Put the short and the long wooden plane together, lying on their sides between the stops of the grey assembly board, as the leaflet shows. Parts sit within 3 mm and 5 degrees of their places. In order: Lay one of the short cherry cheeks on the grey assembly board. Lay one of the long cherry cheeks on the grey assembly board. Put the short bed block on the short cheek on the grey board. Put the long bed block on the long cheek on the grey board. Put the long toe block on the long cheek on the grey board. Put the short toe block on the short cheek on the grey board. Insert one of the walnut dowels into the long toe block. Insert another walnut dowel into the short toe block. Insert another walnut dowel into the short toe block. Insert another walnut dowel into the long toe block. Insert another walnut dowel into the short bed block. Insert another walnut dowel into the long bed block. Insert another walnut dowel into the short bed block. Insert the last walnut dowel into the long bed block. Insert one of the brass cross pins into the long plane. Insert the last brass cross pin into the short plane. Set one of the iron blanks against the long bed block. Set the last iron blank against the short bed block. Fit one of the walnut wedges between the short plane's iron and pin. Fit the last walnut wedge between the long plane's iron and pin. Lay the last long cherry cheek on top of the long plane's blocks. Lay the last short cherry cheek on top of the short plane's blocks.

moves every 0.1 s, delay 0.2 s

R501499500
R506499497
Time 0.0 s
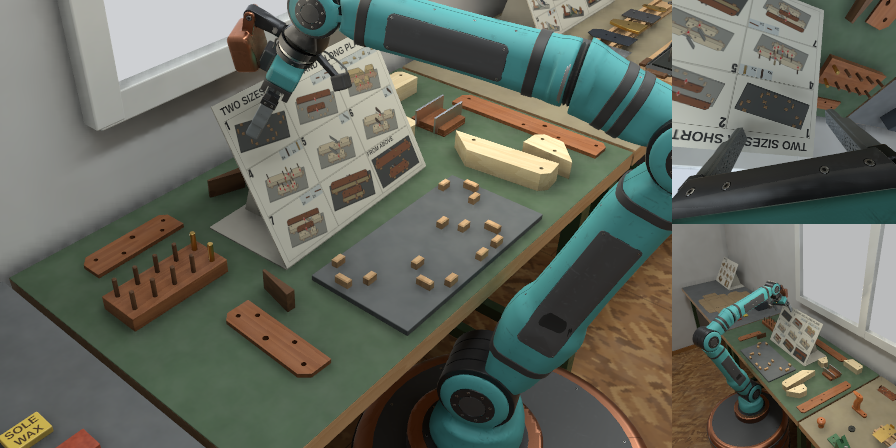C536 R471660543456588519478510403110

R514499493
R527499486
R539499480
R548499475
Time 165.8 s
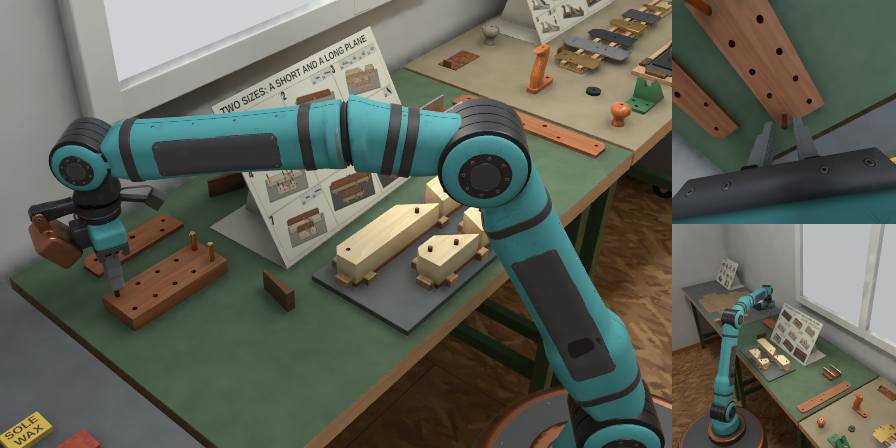C536 R413706492500600500547500412008

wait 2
R501490500
R502480500
R505470501
R510468502
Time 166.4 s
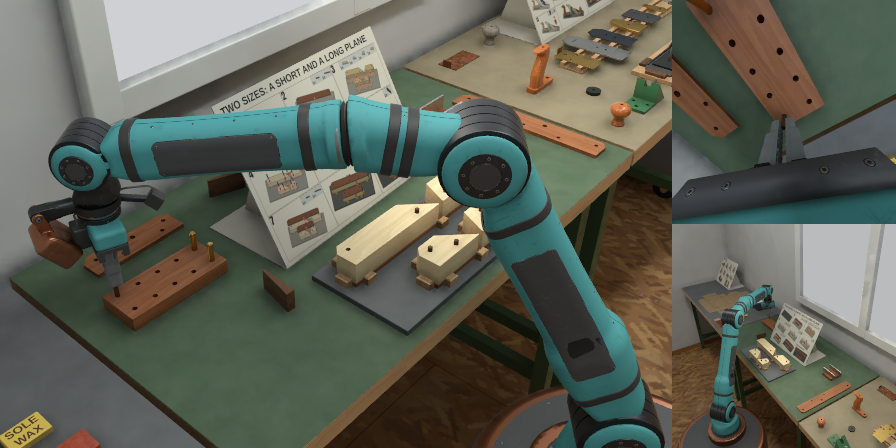C536 R413705492500600500548500412007

R522470505
R535475507
R548480509
R555485510
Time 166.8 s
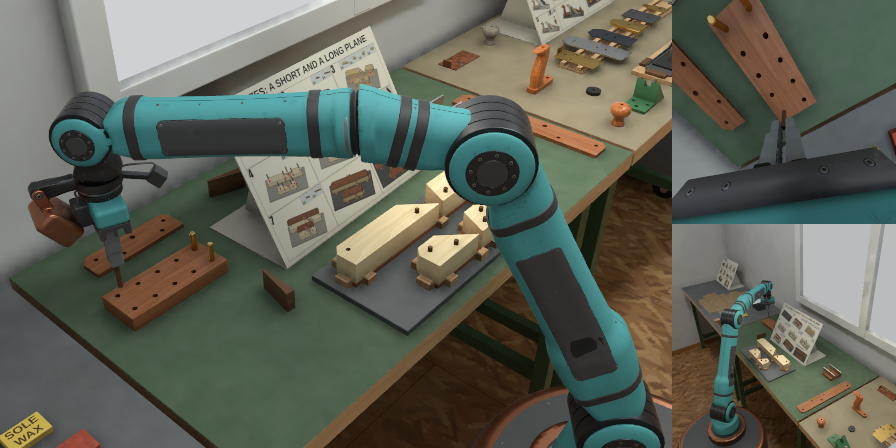C536 R418694493500600500548500412007

R558488512
R559489512
R559490512
R559490511
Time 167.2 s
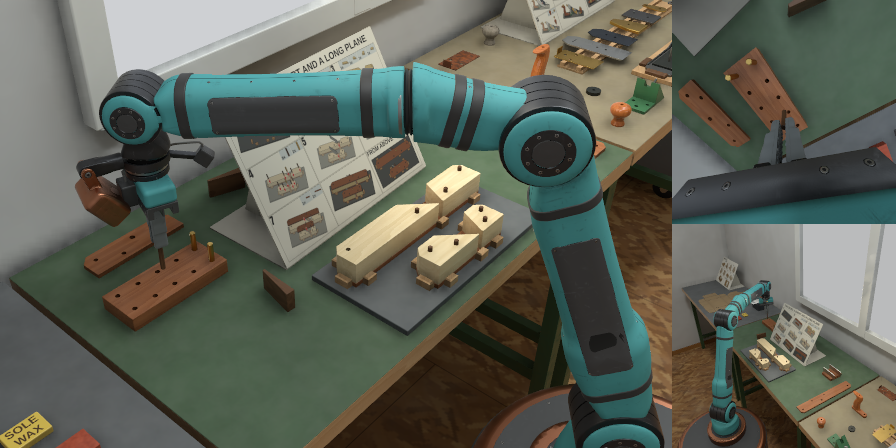C536 R438689497499600500548500412007

R558490512
R559490512
R559490511
R559490511
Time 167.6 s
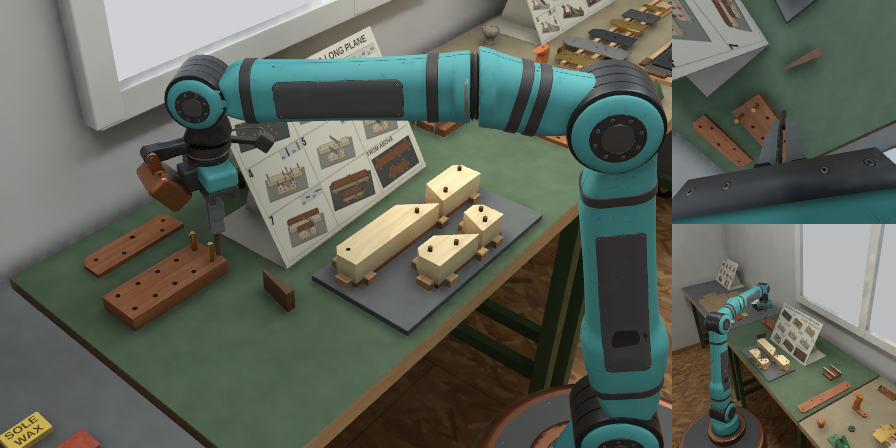C536 R459686501499600500548500412007

R559490512
R558491512
R558492511
R557495510
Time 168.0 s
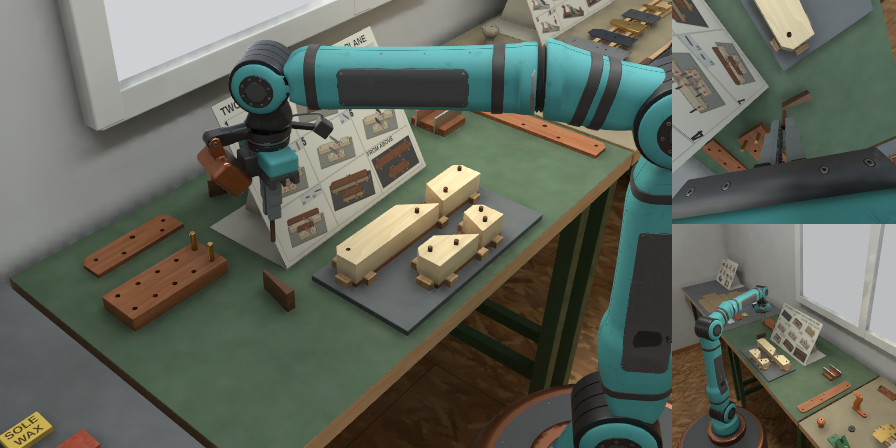C536 R481683505499600500548500412007

R550502509
R540509508
R524514505
R513515502
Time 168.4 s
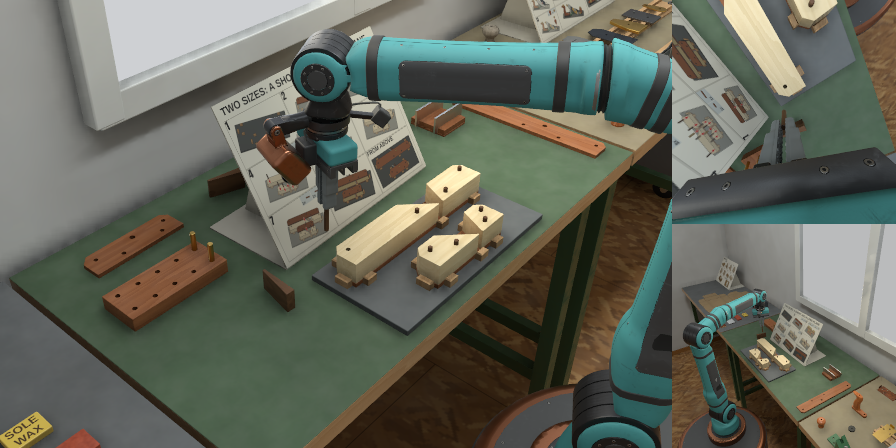C536 R501682509499600500548500412007

R505510500
R502505500
hold
hold
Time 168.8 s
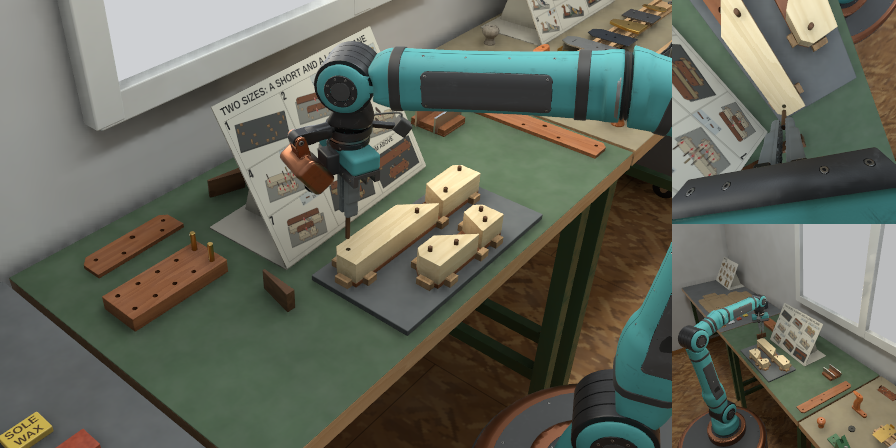C536 R506687510500600500548500412007

hold
R501503500500500499500
R501508500
R501511500
R501511500500500499500
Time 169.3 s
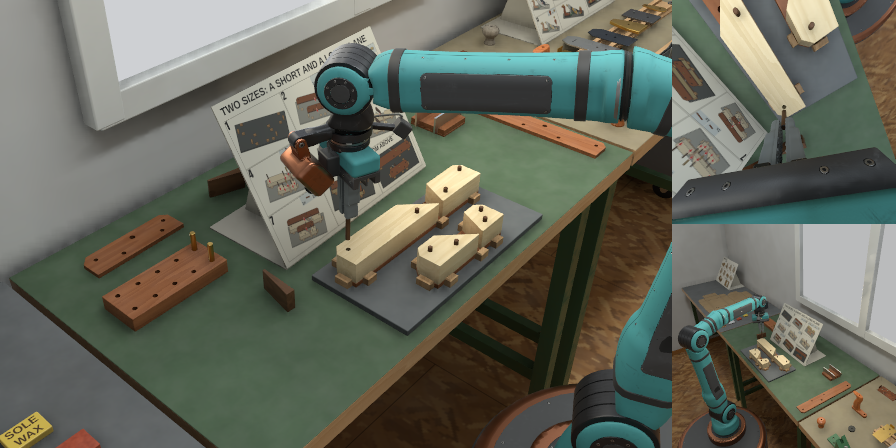C536 R506688510500600500548500412007

R501509500
R501507500
R501507499
R501509499
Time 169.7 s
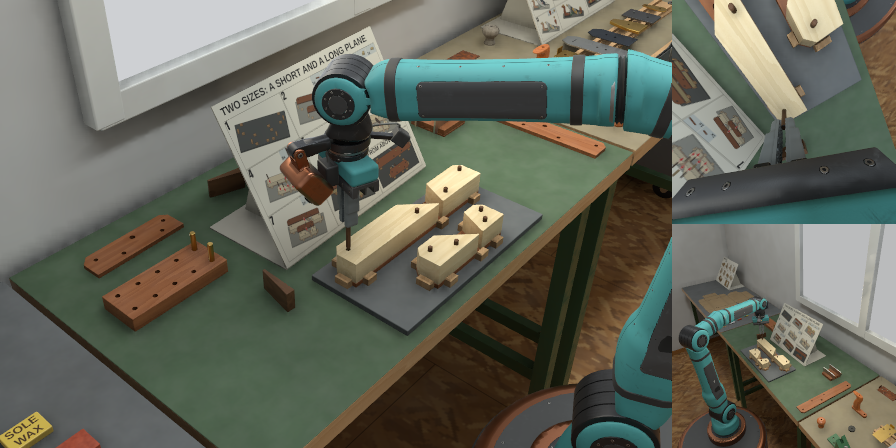C536 R505693510502600500548499412007

R501514499
R501517500
R502517500
R502514500
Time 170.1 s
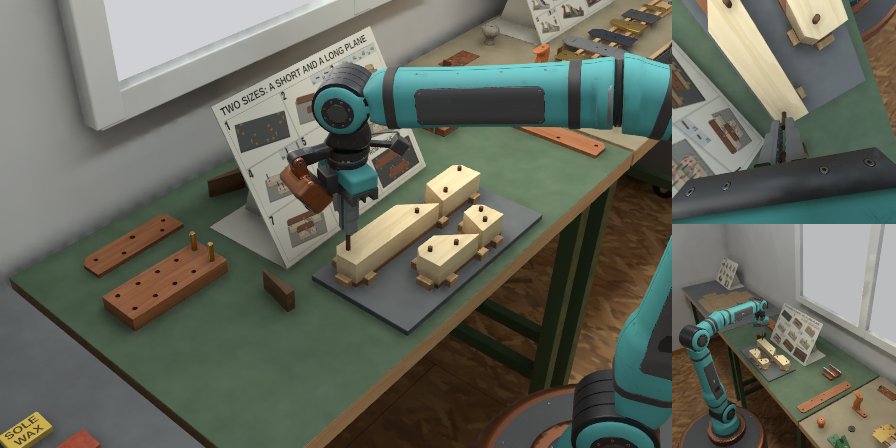C536 R506697510502600500548499412007

R501511500
R501507500
R501506500
R501505499
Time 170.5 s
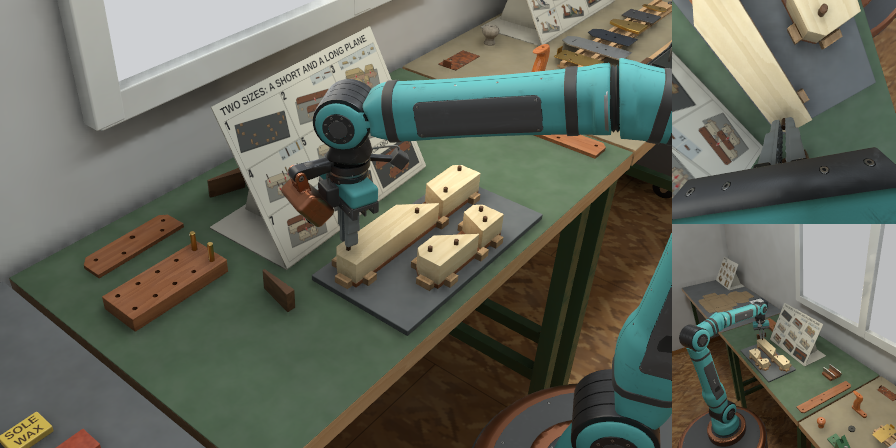C536 R506702510502600500548499412007

R501505499
R501503500
R501501500
hold
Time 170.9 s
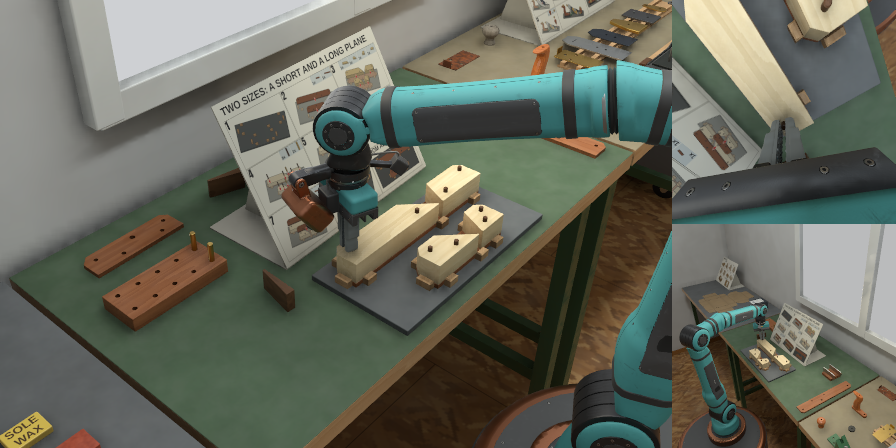C536 R506705510502600500548499412007

hold
R501500500500500500510
hold
hold
hold
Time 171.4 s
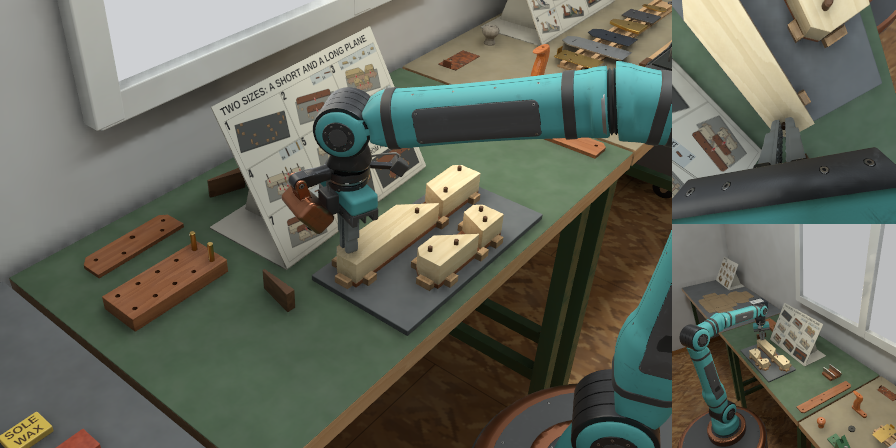C536 R506705510502600500548499412017

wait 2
R500489499
R498480500
R491472500
R482471501
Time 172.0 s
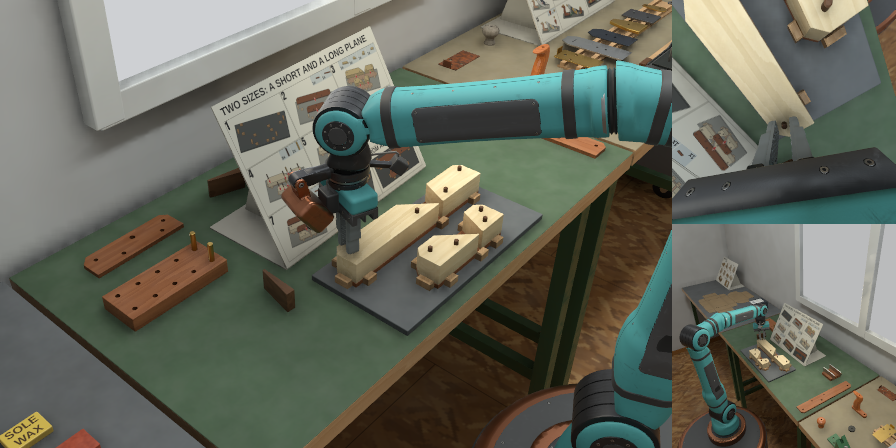C536 R505702510502600500548499412017

R469472502
R458475503500500501500
R448477503
R444478503500500501511
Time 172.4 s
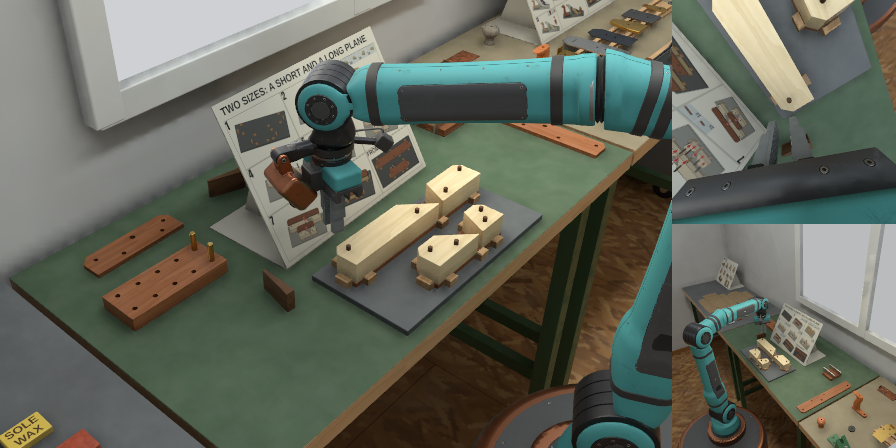C536 R495692511501600500548499412017

R443480503
R444482504
R448486503
R453490503
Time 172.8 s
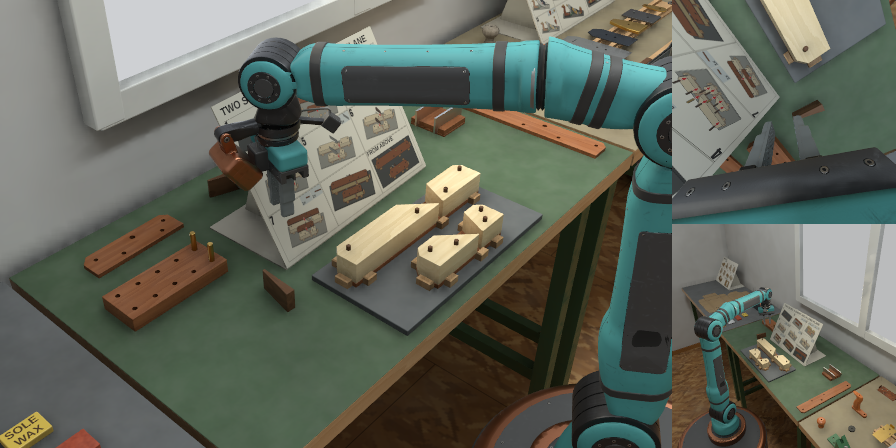C536 R474684512501600500548500412028

R459497502
R464502503
R469509502500500501500
R475514502
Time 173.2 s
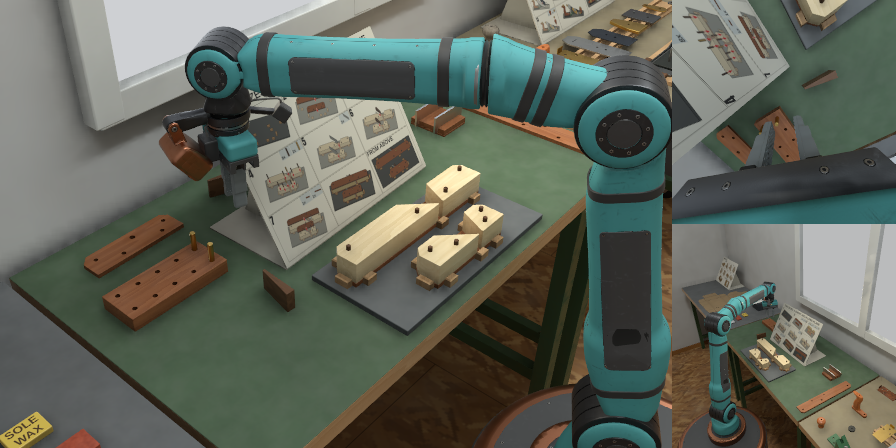C536 R457683513501600500548500412028

R481521501
R487526501
R493526500
R497522500
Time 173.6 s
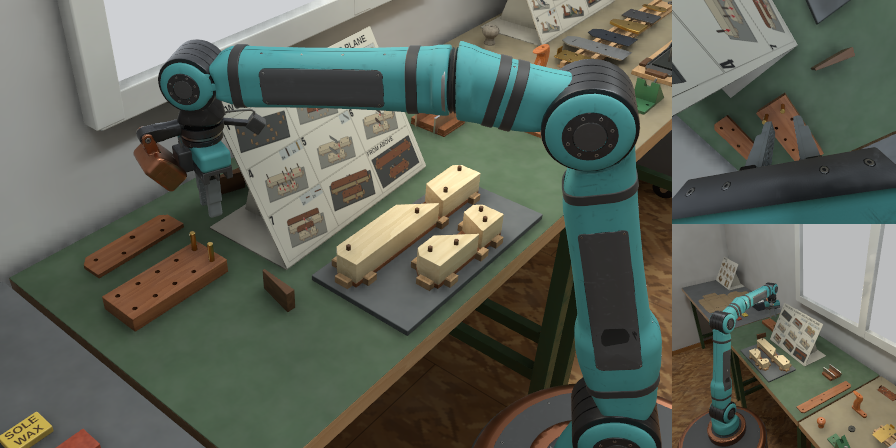C536 R449690514500600500548500412028

R500513500
hold
hold
hold
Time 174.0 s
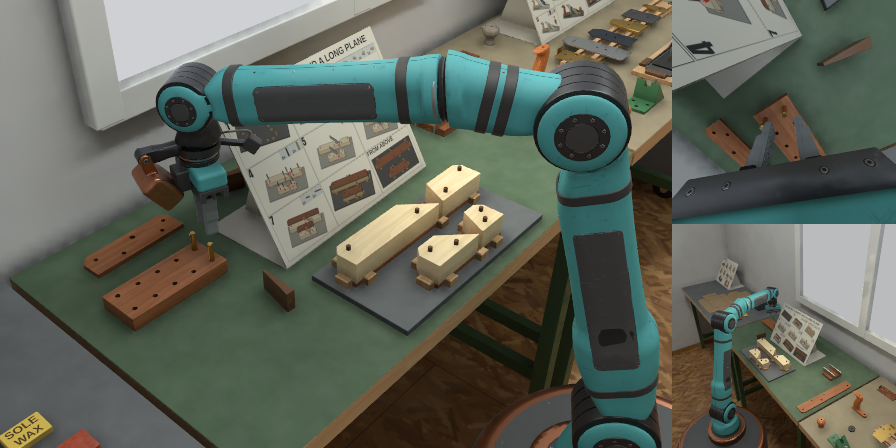C536 R448697514500600500548500412028

R500505499
R500511499
R500517499
R501518500
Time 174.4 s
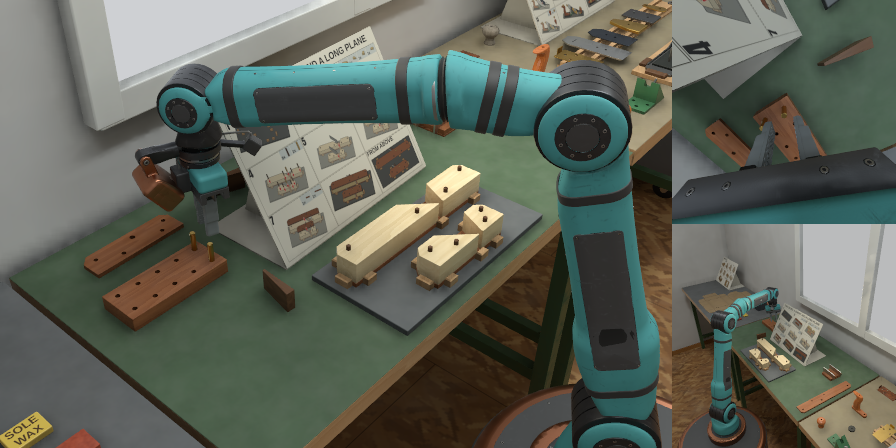C536 R448698514500600500548500412028

R501517500
R501513500
R501509500
R501504500
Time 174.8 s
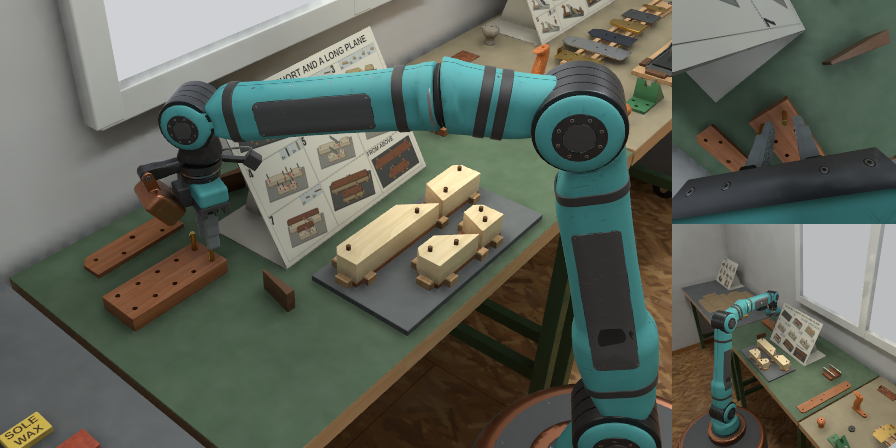C536 R448705514500600500548500412028

R501501500
hold
R501499499500500501472
hold
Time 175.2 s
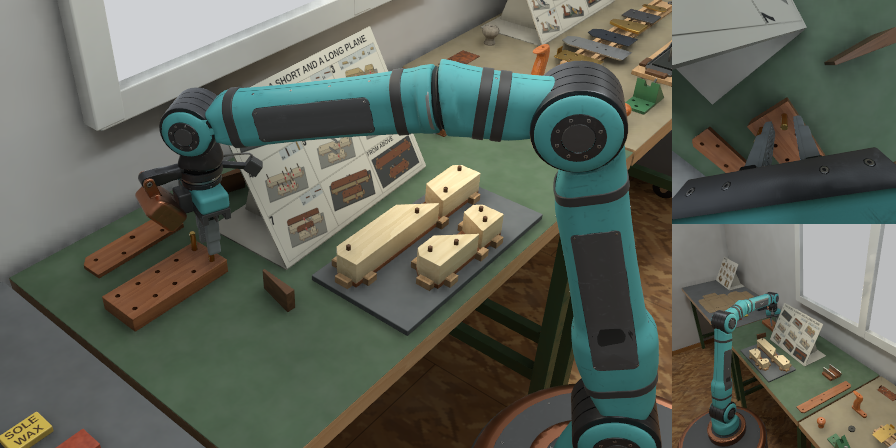C536 R448707514500600500548500412028

hold
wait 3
R501489500
R502478500
R504464500
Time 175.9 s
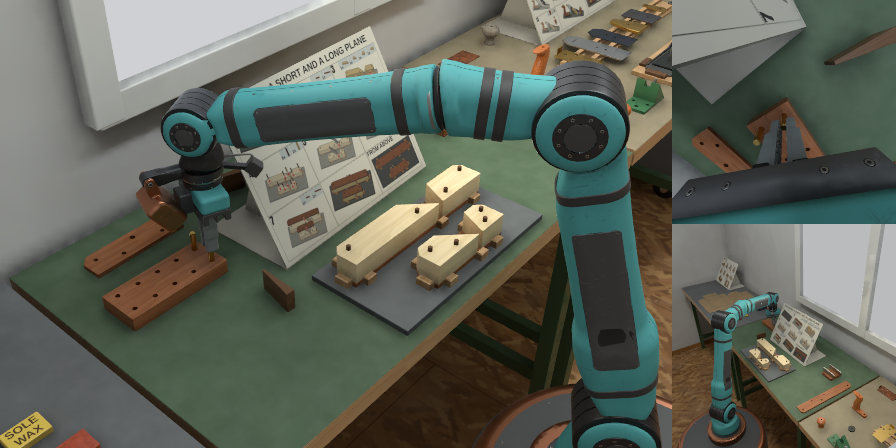C536 R448707514499600500548500412009

R509456499
R519454498
R531458496
R543467495
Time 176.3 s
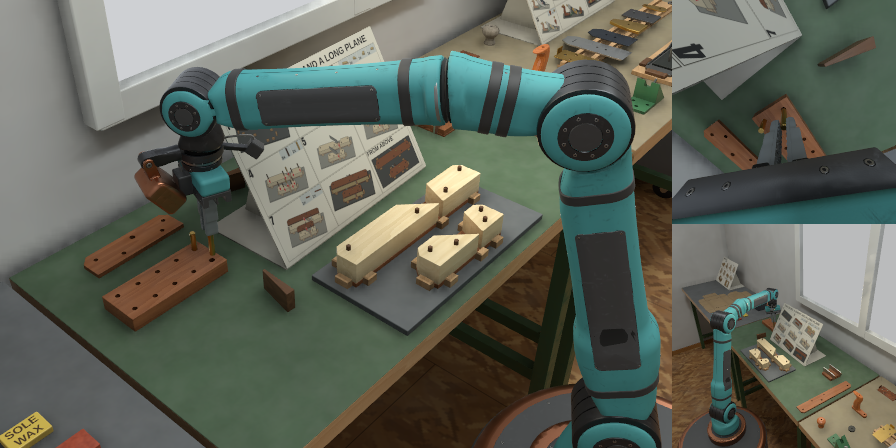C536 R450694514499600500548500412009

R550476495
R555484500
R556488505
R557490513
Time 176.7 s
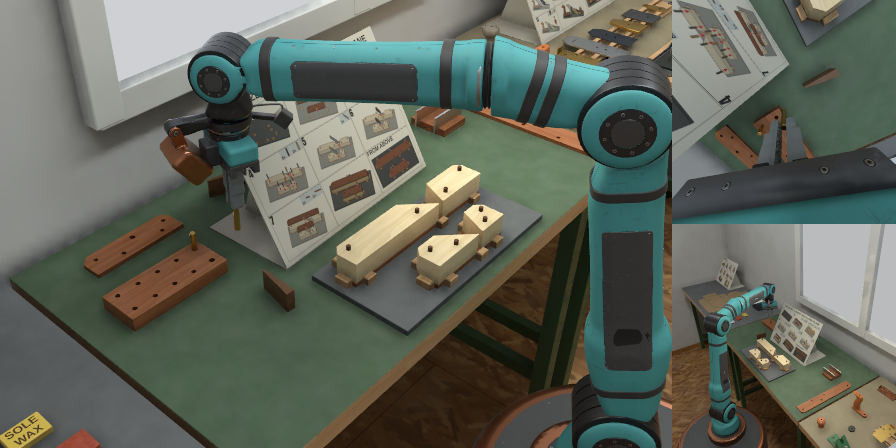C536 R465682512499600500548501412009

R556491520
R555492527
R553493531500500499500
R552493534
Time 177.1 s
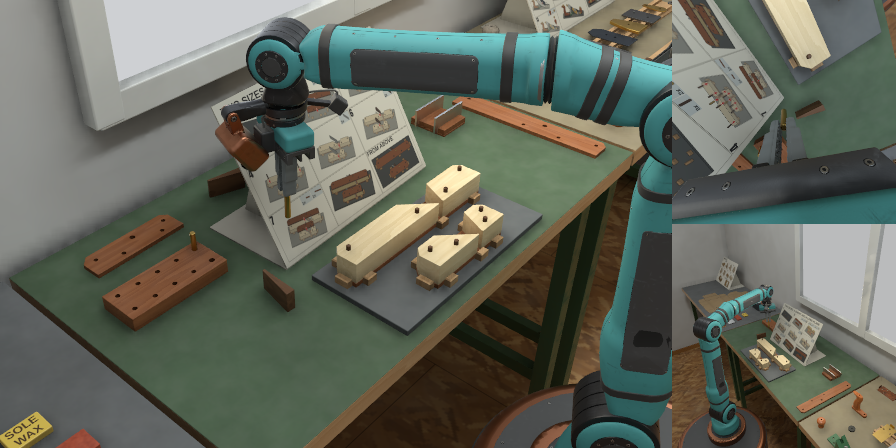C536 R486679518499600500548500412009

R550494536
R550497537
R550499537
R552503534
